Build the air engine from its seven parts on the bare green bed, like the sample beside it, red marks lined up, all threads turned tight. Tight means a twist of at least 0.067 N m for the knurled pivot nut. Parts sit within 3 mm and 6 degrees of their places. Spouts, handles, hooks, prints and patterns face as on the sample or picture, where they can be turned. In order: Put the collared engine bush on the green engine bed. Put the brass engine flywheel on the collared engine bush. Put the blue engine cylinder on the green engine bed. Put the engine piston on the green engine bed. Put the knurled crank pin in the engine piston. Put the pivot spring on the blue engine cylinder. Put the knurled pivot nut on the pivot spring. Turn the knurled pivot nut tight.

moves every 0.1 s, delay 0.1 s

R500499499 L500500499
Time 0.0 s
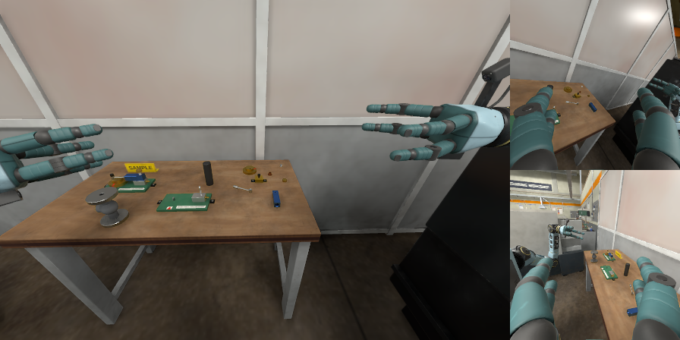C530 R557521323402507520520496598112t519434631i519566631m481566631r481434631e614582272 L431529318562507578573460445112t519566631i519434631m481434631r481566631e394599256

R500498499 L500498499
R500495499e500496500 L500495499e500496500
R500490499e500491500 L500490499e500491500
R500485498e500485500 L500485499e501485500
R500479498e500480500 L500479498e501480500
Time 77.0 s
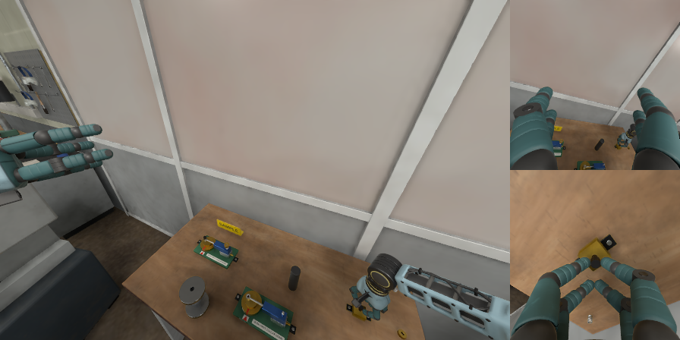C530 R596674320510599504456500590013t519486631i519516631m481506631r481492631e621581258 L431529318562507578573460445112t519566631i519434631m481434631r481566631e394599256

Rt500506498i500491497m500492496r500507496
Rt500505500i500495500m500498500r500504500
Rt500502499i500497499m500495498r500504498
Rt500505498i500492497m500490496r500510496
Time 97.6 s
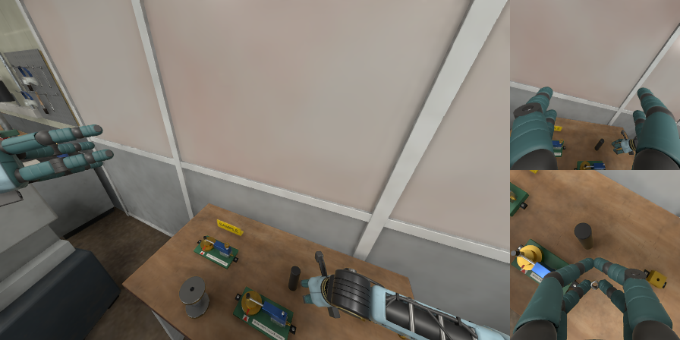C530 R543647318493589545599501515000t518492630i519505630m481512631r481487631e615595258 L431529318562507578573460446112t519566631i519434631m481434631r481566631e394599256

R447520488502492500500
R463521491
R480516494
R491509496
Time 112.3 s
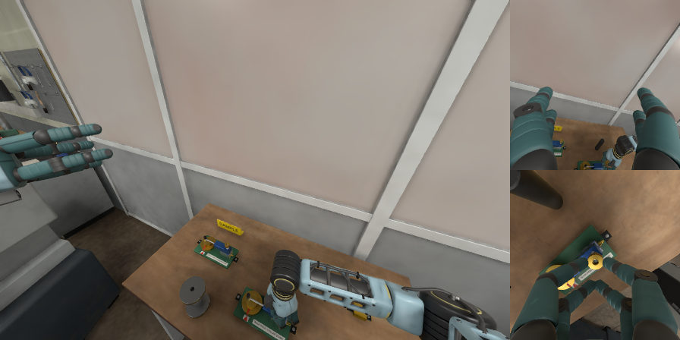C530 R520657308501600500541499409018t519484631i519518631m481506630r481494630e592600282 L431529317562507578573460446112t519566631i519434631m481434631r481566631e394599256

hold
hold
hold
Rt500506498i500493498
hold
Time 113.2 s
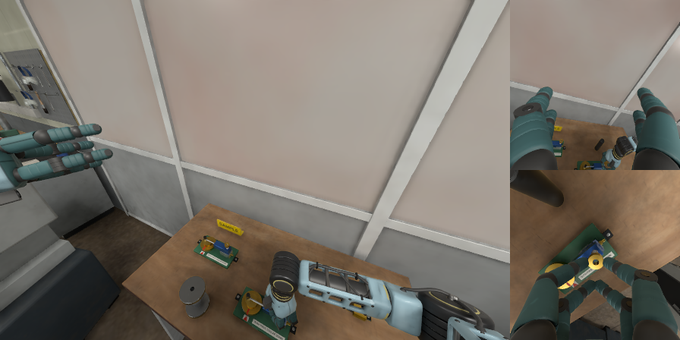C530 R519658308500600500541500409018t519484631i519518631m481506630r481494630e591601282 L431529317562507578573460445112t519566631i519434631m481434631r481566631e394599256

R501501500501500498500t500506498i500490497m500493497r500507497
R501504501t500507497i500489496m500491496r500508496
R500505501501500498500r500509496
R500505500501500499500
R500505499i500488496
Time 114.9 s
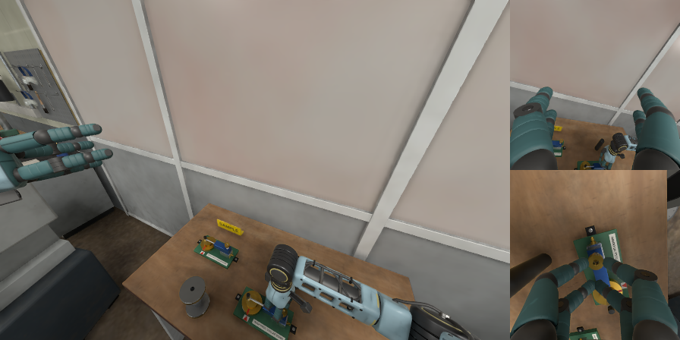C530 R521661314503600498427500431017t519484630i519518631m481506630r481494630e586608277 L431529317562507578573460445112t519566631i519434631m481434631r481566631e394599256

R513500501500576499500
R513500498500576499500
R513500495500576499500
R512500493501576500500e493518471
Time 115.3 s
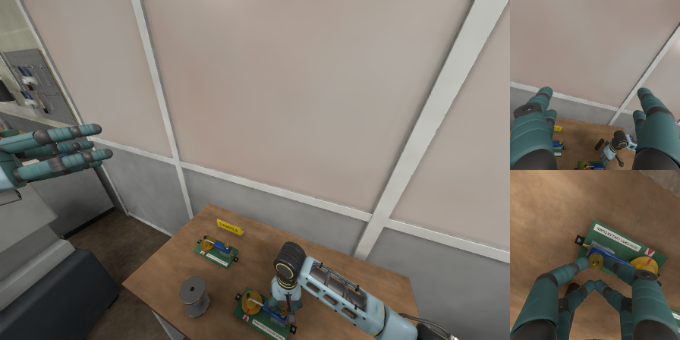C530 R524661315500600496400501510017t519484630i519518631m481506630r481494630e585613271 L431529317562507578573460445112t519566631i519434631m481434631r481566631e394599256

R510500491501576500500e490519469
R508500489501576500500e486519468
R506500488500576499500e482518468
R503500487500576499500
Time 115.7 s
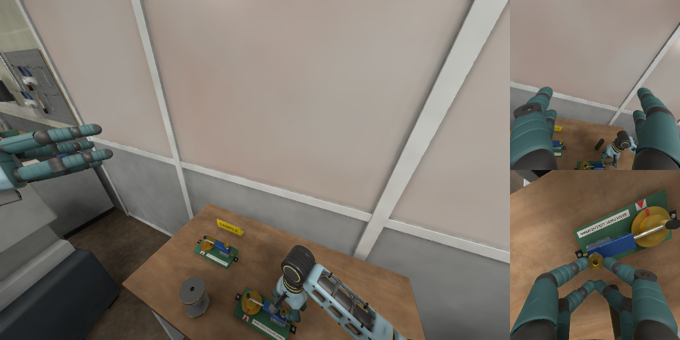C530 R527661313498600498442500581017t519484630i519518631m481506630r481494630e583619261 L431529317562507578573460445112t519566631i519434631m481434631r481566631e394599256

R501499487500576499500
R498500487500576500500
R496500488500576500500
R493500489501576500500
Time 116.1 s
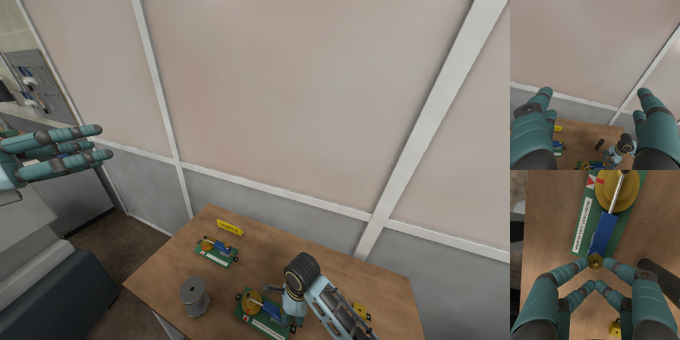C530 R528661309497600500523501597017t519484630i519518631m481506630r481494630e575625250 L431529318562507578573460445112t519566631i519434631m481434631r481566631e394599256

R491499491500576499500
R490499493500576499500
R489499495500572499500
R492499497501552499500
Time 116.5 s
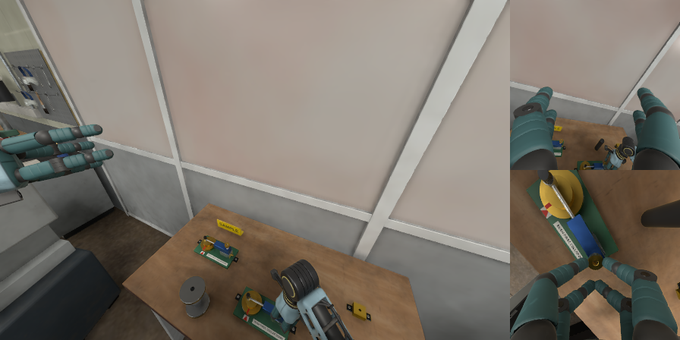C530 R526661306498600502588501547017t519484630i519518631m481506630r481494630e561628240 L431529318562507578573460445112t519566631i519434631m481434631r481566631e394599257

R496500498501529500500
R499500499
hold
hold
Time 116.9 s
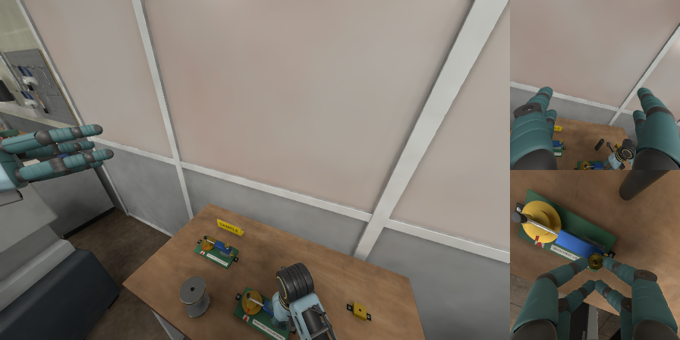C530 R524661305500600503600500504017t519484630i519518631m481506630r481494630e552627236 L431529318562507578573460445112t519566631i519434631m481434631r481566631e394599256

hold
R501501500498500499500t500504499i500494498m500496498r500504498
R502502500497498499500t500499500i500499500m500501500r500501500
R504503500497488499500t500498500i500502500m500502500r500498500e509501510
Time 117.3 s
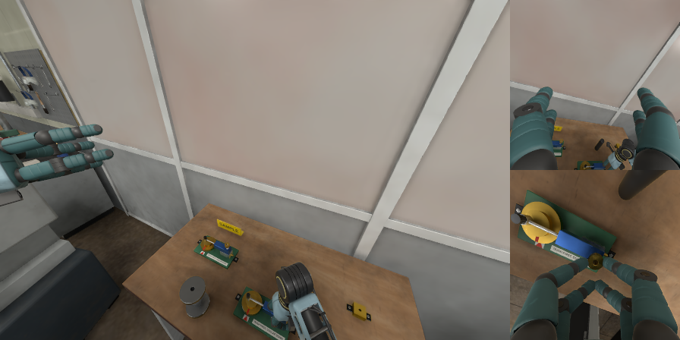C530 R524661306500600502600500503018t519484630i519518631m481506630r481494630e552627236 L431529318562507578573460445112t519566631i519434631m481434631r481566631e394599257

R506502501498474500500t500496500i500504500m500504500r500496500e519502512
R509501502499455500500t500490500i500511500m500515500r500484500e532502517
R510500504499439500500t500488500i500509500m500517500r500483500
R511500505500429500500t500495500i500503499
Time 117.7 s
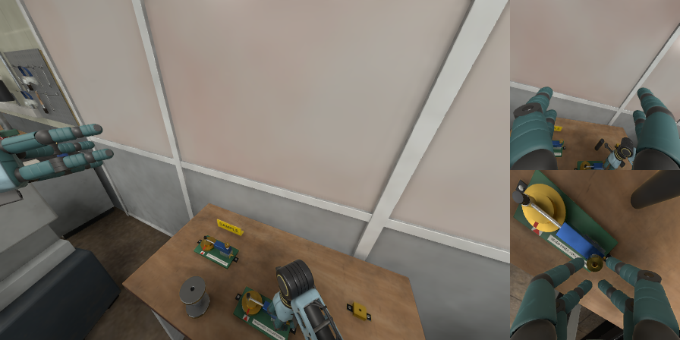C530 R525662306501600500594499534033t519476631i519525631m481515631r481485631e557628239 L431529318562507578573460445112t519566631i519434631m481434631r481566631e394599256

R510500507499424501500t500501500i500499500m500507500r500493500
R508499509499423501500
R506499510499423501500
R503500511499423501500
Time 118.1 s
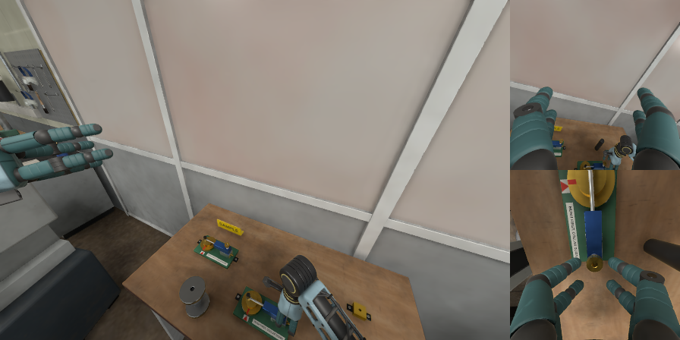C530 R528662309501600500537500593035t519474631i519526631m481525631r481475631e570626248 L431529318562507578573460445112t519566631i519434631m481434631r481566631e394599256

R501500511499422501500
R498500511500422501500
R496499510500422501500
R494499509500423501500
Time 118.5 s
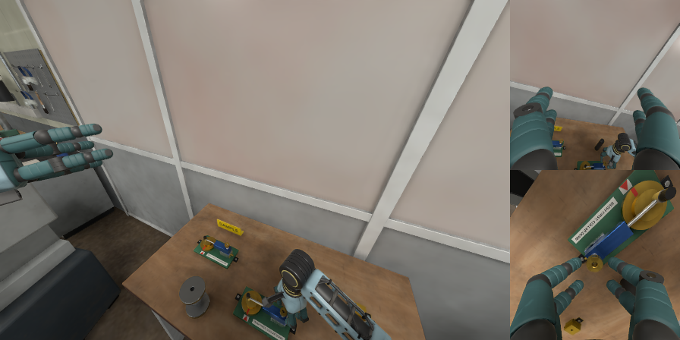C530 R528662312501600500462500593035t519474631i519525631m481525631r481475631e580621258 L431529318562507578573460445112t519566631i519434631m481434631r481566631e394599256

R492499507499423500500
R490500504499423500500
R489500502500422500500
R489500499500422501500
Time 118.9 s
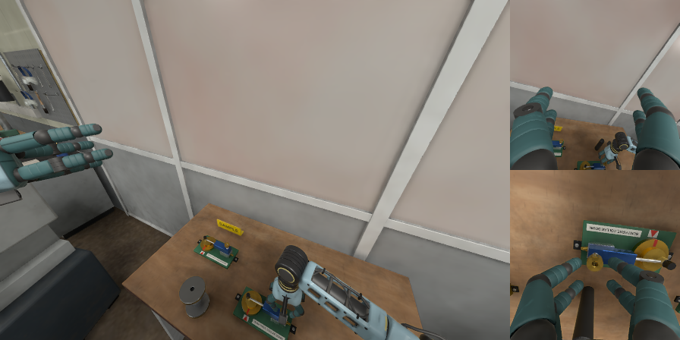C530 R524662315501600500402501521035t519474631i519525631m481525631r481475631e585615268 L431529318562507578573460445112t519566631i519434631m481434631r481566631e394599256

R490499496499422501500
R490499494499422501500
R491499492499423500500
R493500490500423500500
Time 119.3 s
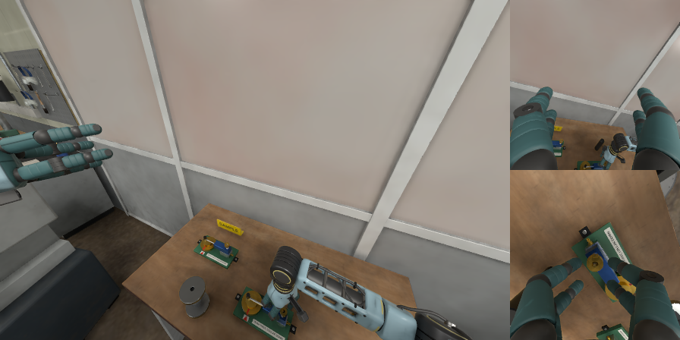C530 R521662314500600500422500438035t519474631i519525631m481525631r481475631e587609275 L431529317562507578573460445112t519566631i519434631m481434631r481566631e394599256

R495500488500422500500
R498500487499422501500
R501499487499426501500
R501499491499447501500
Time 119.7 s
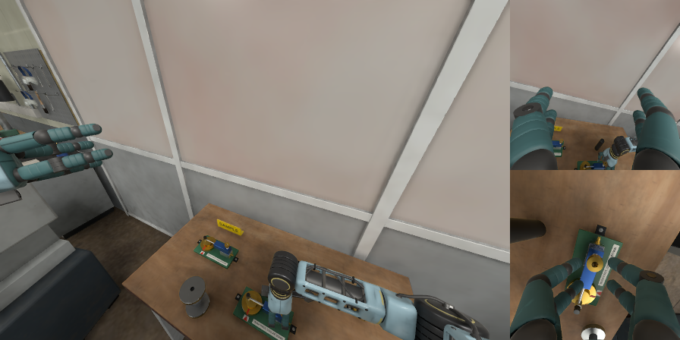C530 R519662310501600500497500400035t519474631i519525631m481525631r481475631e589604280 L431529317562507578573460445112t519566631i519434631m481434631r481566631e394599256

R502499494500470500500
hold
hold
hold
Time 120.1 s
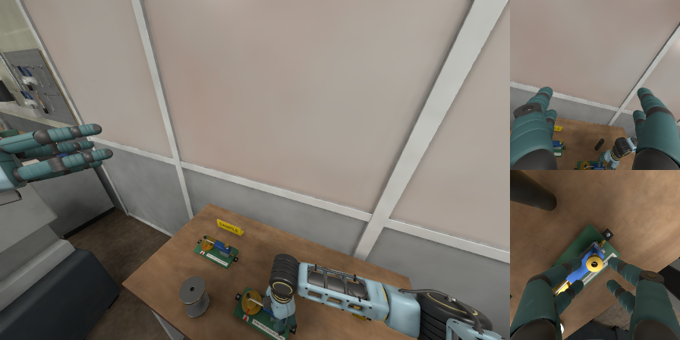C530 R519662308500600500533500406035t519474631i519525631m481525631r481475631e590601281 L431529317562507578573460445112t519566631i519434631m481434631r481566631e394599256

hold
Rt500511500i500488499m500489500r500511500
R500500500500500501500i500488499
Rt500505500i500495500m500495500r500505500
R500500500500502501500t500502499i500495498m500496498r500504498
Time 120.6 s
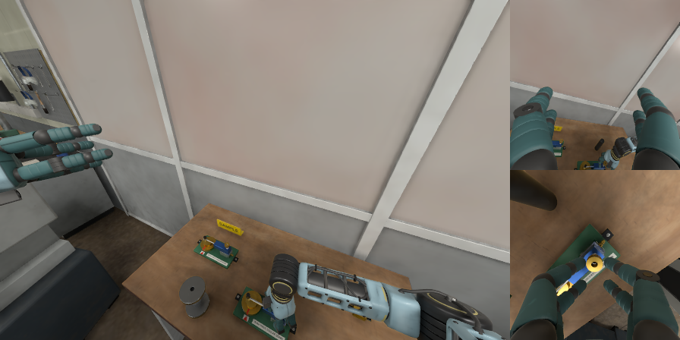C530 R519662308500600500533500406020t519482631i519518631m481518631r481482631e591601281 L431529317562507578573460445112t519566631i519434631m481434631r481566631e394599256

R500500501500512500500t500506497i500488495m500491496r500509496
R500500503500526500500t500510496i500482493m500485494r500515494
R500499507500545500500i500484493m500488495r500512495
R501499509500561500500t500511497i500482493m500491497r500509497
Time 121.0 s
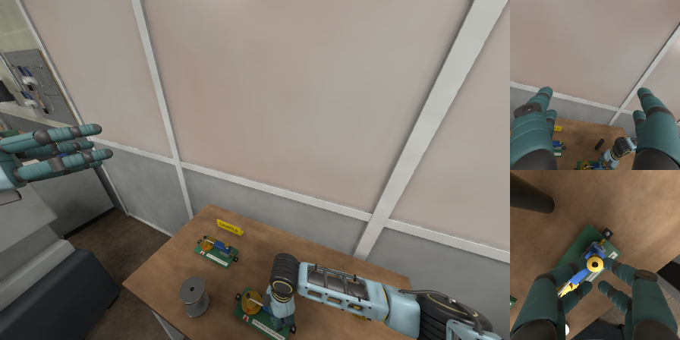C530 R519662309500600500522500403017t519483630i519517630m481509628r481491627e590602281 L431529318562507578573460445112t519566631i519434631m481434631r481566631e394599256

R503499510500572500500m500494498r500506498
R505500510500577500500
R508500509500578500500t500510496
R510500507500578499500e493517483
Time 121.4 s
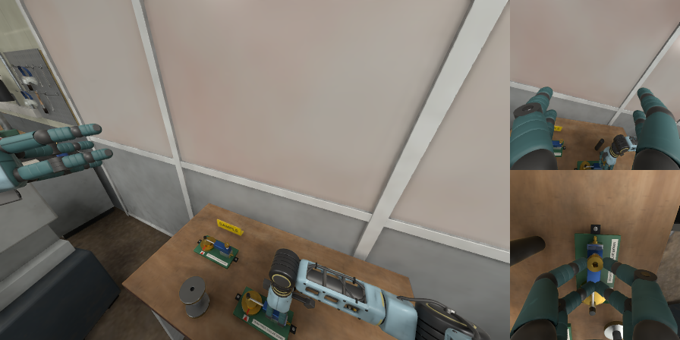C530 R520662312499600500451499413017t519484631i519517631m481506627r481494627e588606278 L431529317562507578573460445112t519566631i519434631m481434631r481566631e394599256

R511500505500578499500e493518481
R512500503500579499500
R513500500500579500500
R513500498500579500500
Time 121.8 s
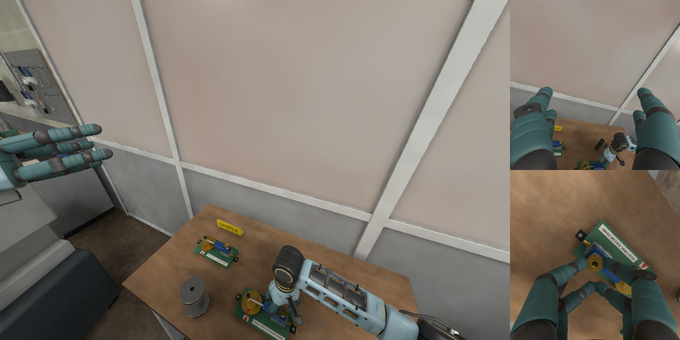C530 R522662314500600500404500471017t519484630i519517631m481506627r481494627e586612272 L431529317562507578573460445112t519566631i519434631m481434631r481566631e394599256

R512500495500579500500
R511500492500579499500
R509500490500578499500
R507500489500578499500
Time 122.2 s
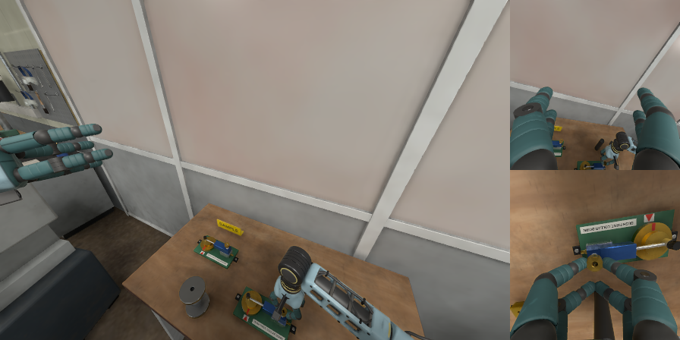C530 R526662314499600500424500564017t519483630i519516631m481506627r481494627e584617264 L431529318562507578573460445112t519566631i519434631m481434631r481566631e394599256

R505500488500578500500
R502500487500579500500
R499500487500579500500
R497499487500579499500
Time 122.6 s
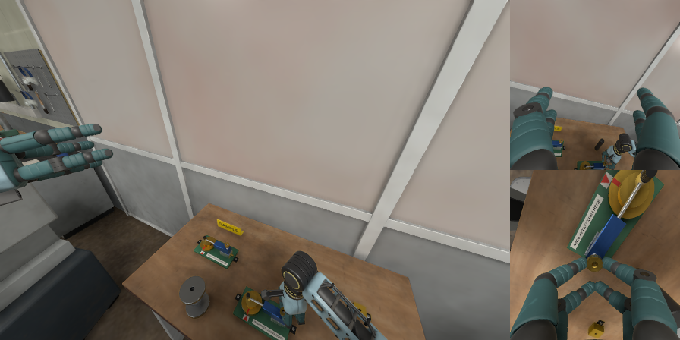C530 R528662311499600500489500599017t519483630i519516630m481506627r481494627e578623254 L431529318562507578573460445112t519566631i519434631m481434631r481566631e394599256

R494500489500579499500
R492500490499579499500
R490500493500579500500
R489500495500578500500
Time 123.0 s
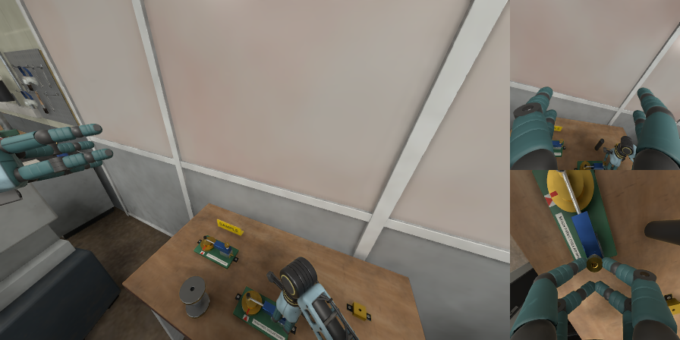C530 R527662307499600500570500571017t519483630i519516630m481506627r481494627e565627244 L431529318562507578573460445112t519566631i519434631m481434631r481566631e394599256

R488500497500578499500e453497482
R488499500500578499500e466496492
R489500503500578499500e479497500
R490500505500574500500e490498506
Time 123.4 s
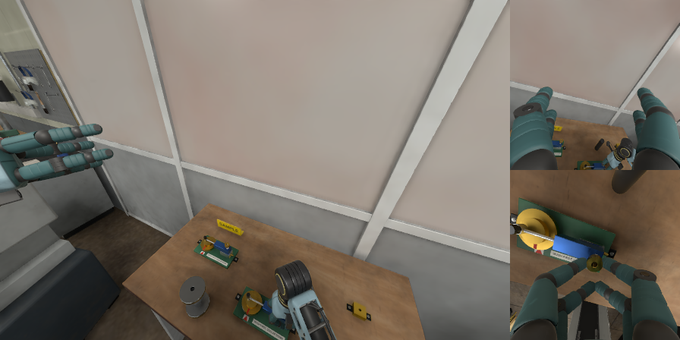C530 R523662306499600500600500491017t519483630i519516630m481506627r481494627e550627237 L431529318562507578573460445112t519566631i519434631m481434631r481566631e394599257

R493500504500554500500e496499507
hold
R499500500500512500500
hold
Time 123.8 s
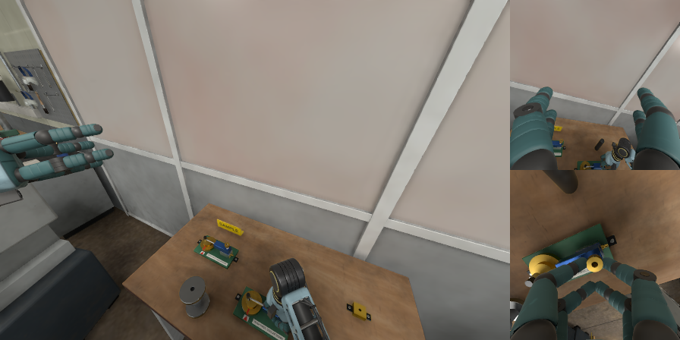C530 R520662307500600500565500424017t519483630i519516631m481506627r481494627e548627239 L431529318562507578573460445112t519566631i519434631m481434631r481566631e394599257

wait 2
Rt500505498i500491497m500497499r500503499
Rt500501500i500501500m500500501r500499500
Rt500498500i500502500m500502500r500498500
Rt500496500i500504500m500504500r500496500
Rt500492500i500508500m500512501r500488501
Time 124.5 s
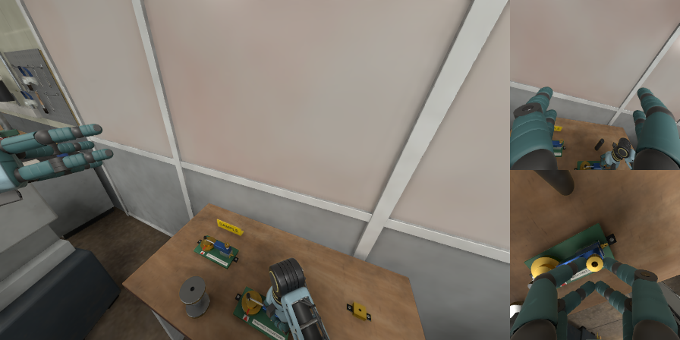C530 R520662307500600500562500422020t519482631i519518631m481507628r481492627e548627239 L431529318562507578573460445112t519566631i519434631m481434631r481566631e394599256

R501499500t500493500m500514502r500486502
Rt500496500m500512502r500488503
Ri500502500m500508502r500492502
R501500498500494500500m500505501
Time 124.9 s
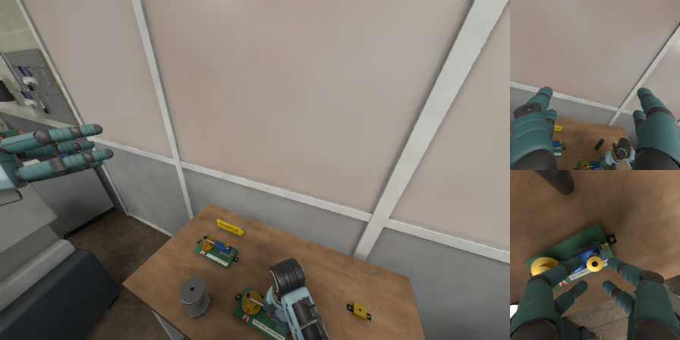C530 R520662307500600499562500422035t519474631i519525631m481520629r481480629e548627239 L431529318562507578573460445112t519566631i519434631m481434631r481566631e394599257

R503500497500482500500m500503501r500497501e502500498
R506500495501464500500m500502501
R509499495500446501500
R511500495500433501500e545503514
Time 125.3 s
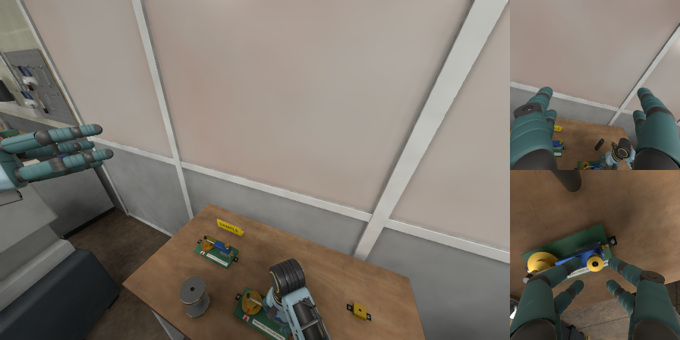C530 R520662307500600500570500429035t519474631i519526631m481524631r481476631e549627239 L431529318562507578573460445112t519566631i519434631m481434631r481566631e394599256

R512500496500426501500e553501521
R513500498500423500500e554497524
R514500500500422500500e551493526
R513499503500422500500
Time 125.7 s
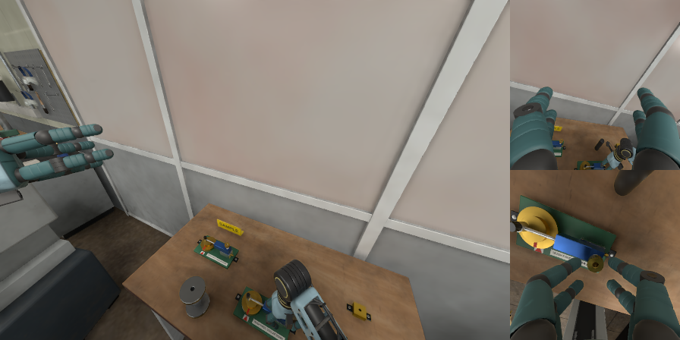C530 R524662306500600500600500505035t519474631i519526631m481525631r481475631e564627244 L431529318562507578573460445112t519566631i519434631m481434631r481566631e394599256

R512499506499422501500
R510500508499422501500
R508500510499422501500
R505500511500422501500
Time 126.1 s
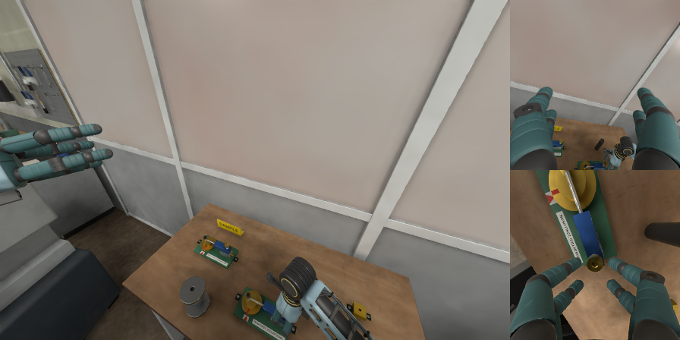C530 R527662308500600500560500580035t519474631i519526631m481525631r481475631e578624253 L431529318562507578573460445112t519566631i519434631m481434631r481566631e394599256

R502499512500422501500
R499499511500422500500
R497499511500422500500
R495500510500421500500
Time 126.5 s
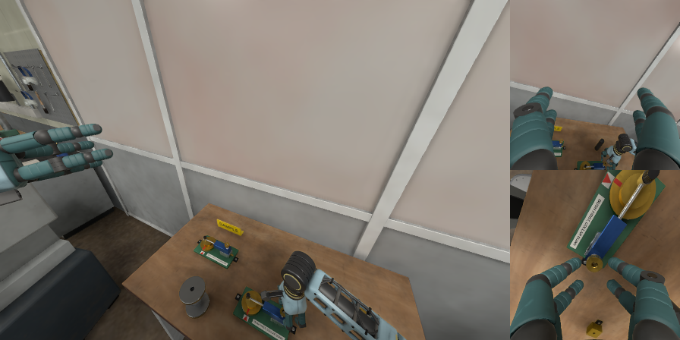C530 R528662311500600500477500597035t519474631i519526631m481525631r481475631e586617263 L431529318562507578573460445112t519566631i519434631m481434631r481566631e394599256

R493500508500421501500
R491500506500422501500
R489499503500422501500
R489499501500422500500
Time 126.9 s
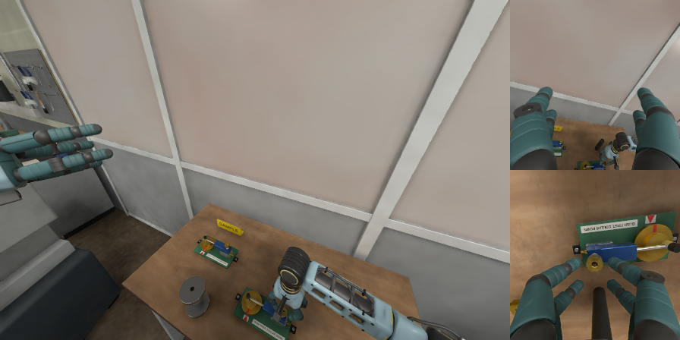C530 R525662314500600500410500544035t519474631i519526631m481525631r481475631e589611271 L431529318562507578573460445112t519566631i519434631m481434631r481566631e394599256

R489499498500422500500
R490499496500422500500
R490499493500422500500
R492499491500421500500
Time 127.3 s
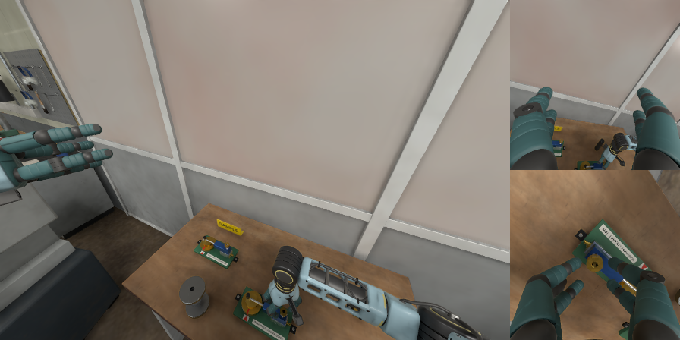C530 R522662314500600500409500459035t519474631i519526631m481525631r481475631e589606278 L431529317562507578573460445112t519566631i519434631m481434631r481566631e394599256

R494500489500421500500
R496500488500422500500e504489508
R499499487500422501500
R501499488500435501500
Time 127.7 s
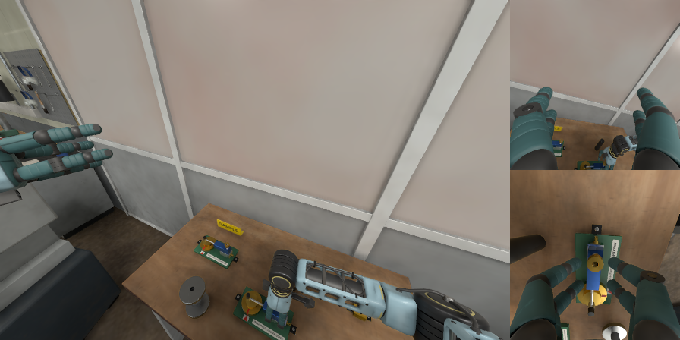C530 R519662311500600500474500403035t519474631i519526631m481525631r481475631e590601282 L431529317562507578573460445112t519566631i519434631m481434631r481566631e394599256

R501499493500458500500
R501500496
hold
hold
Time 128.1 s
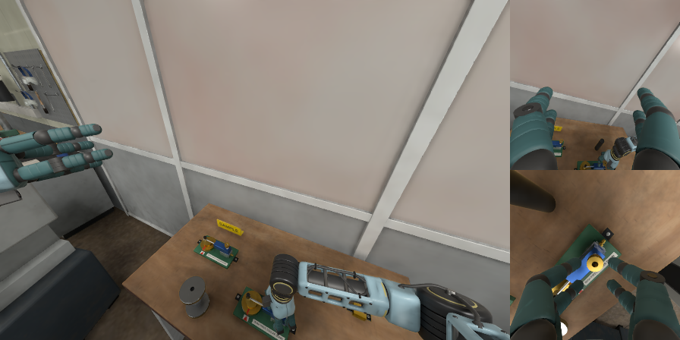C530 R519662309500600500530500405035t519474631i519526631m481525631r481475631e591599283 L431529317562507578573460445112t519566631i519434631m481434631r481566631e394599256

hold
R501499499t500505501i500494500m500494500r500506500
Rt500511501i500488500m500488500r500512500
Rt500511500
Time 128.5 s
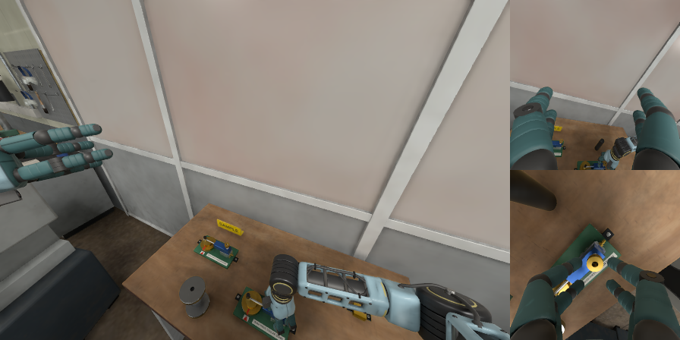C530 R519662309500600500532500405030t519477631i519523631m481523631r481478631e591599283 L431529317562507578573460445112t519566631i519434631m481434631r481566631e394599256

R501499499500502501500t500504499i500495499m500494499r500506499
R500499501500512500500t500507497i500489496m500489496r500510496
R500500503499526500500t500511495i500483493m500484493r500515493
R500499506500545500500i500482493r500514494
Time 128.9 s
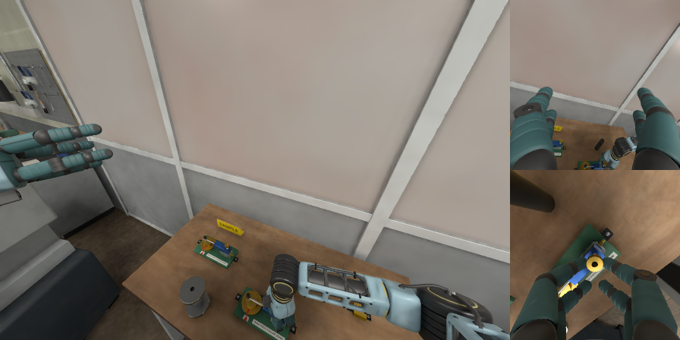C530 R519662309500600500525500403018t519483631i519517631m481510629r481490629e591599283 L431529317562507578573460445112t519566631i519434631m481434631r481566631e394599256

R501499509500561500500t500512496i500481493m500490496
R503499510500571500500
R506499510500576500500
R508499509500578500500m500492496
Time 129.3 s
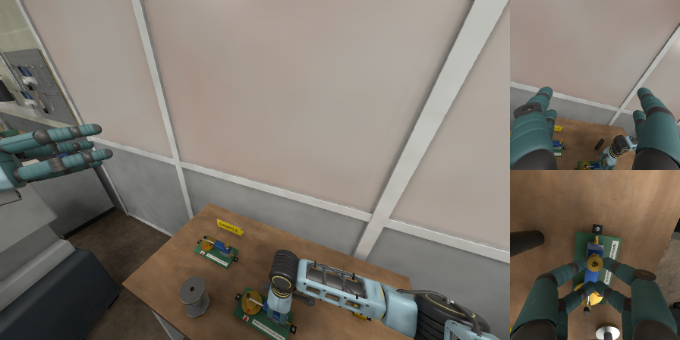C530 R519662312500600499460499408017t519484631i519516631m481506628r481494627e590602281 L431529317562507578573460445112t519566631i519434631m481434631r481566631e394599256

R510500507500579499500
R512500505500579499500
R513500502500578499500
R513500499500578500500
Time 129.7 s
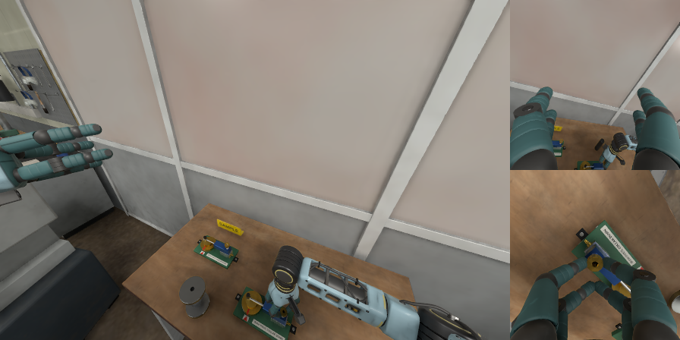C530 R522662314500600499404499472017t519484631i519517631m481505628r481494627e589607277 L431529317562507578573460445112t519566631i519434631m481434631r481566631e394599256

R513500497500578500500
R512499494500579500500
R511499492500579499500
R509500490500578499500
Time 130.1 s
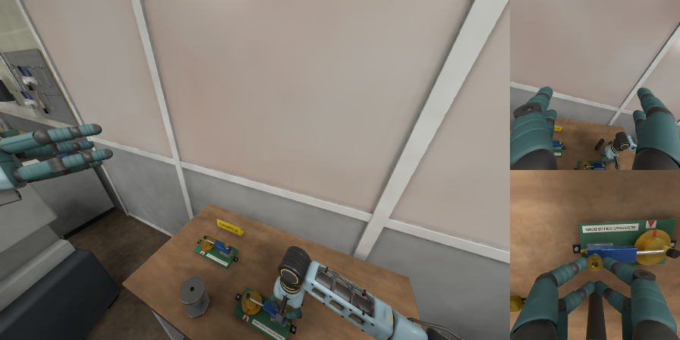C530 R526662314499600500417499556017t519484631i519517631m481505628r481494627e588612270 L431529317562507578573460445112t519566631i519434631m481434631r481566631e394599256

R507500488500578499500
R505500487500578500500
R502500487500579500500
R499500487499579500500
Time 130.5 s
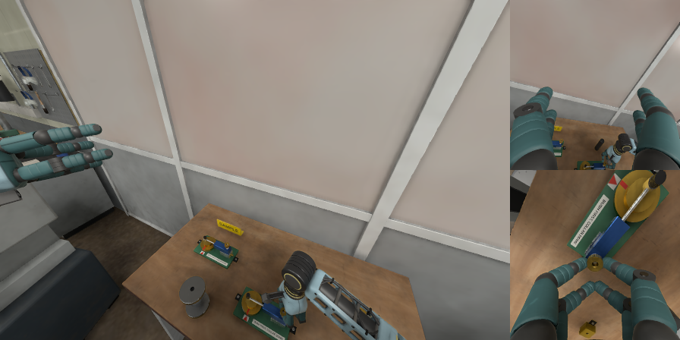C530 R528662310499600500490500600017t519484631i519517631m481505628r481494627e585618261 L431529317562507578573460445112t519566631i519434631m481434631r481566631e394599256

R497499487499579499500
R494499489499578499500
R492500490500578499500
R490500492500578499500
